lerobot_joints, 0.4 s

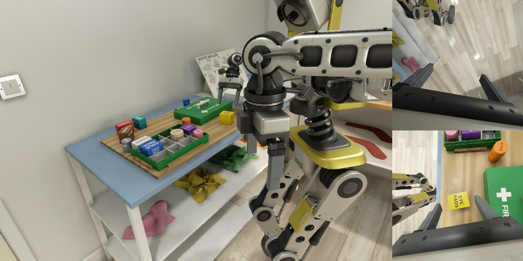R joints 96 130 -104 139 -80 67 -47, 221 -360 121, 28 36 -89, 79 -62 0, 78. L joints 3 109 10 126 113 -89 37, 305 343 247, 0 0 -100, 0 100 0, 110. Torso joints 417. Base. Camera 447 716 519, -5 -90 -44, -99 10 -9
{"right_j1.pos": 95.9, "right_j2.pos": 129.8, "right_j3.pos": -104.1, "right_j4.pos": 138.8, "right_j5.pos": -80.4, "right_j6.pos": 66.8, "right_j7.pos": -46.7, "right_grip.pos": 70, "left_j1.pos": 3.1, "left_j2.pos": 108.9, "left_j3.pos": 10.3, "left_j4.pos": 126.2, "left_j5.pos": 113.1, "left_j6.pos": -89.4, "left_j7.pos": 37.3, "left_grip.pos": 100, "t1.pos": 416.6, "forward.pos": 0.0, "left.pos": 0.0, "turn_left.pos": 0.0}

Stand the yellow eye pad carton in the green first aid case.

{"right_j1.pos": 95.2, "right_j2.pos": 129.4, "right_j3.pos": -106.1, "right_j4.pos": 137.9, "right_j5.pos": -81.2, "right_j6.pos": 65.4, "right_j7.pos": -48.2, "right_grip.pos": 70, "left_j1.pos": 3.1, "left_j2.pos": 108.9, "left_j3.pos": 10.3, "left_j4.pos": 126.2, "left_j5.pos": 113.0, "left_j6.pos": -89.3, "left_j7.pos": 37.3, "left_grip.pos": 100, "t1.pos": 416.5, "forward.pos": 0.0, "left.pos": 0.0, "turn_left.pos": 0.0}
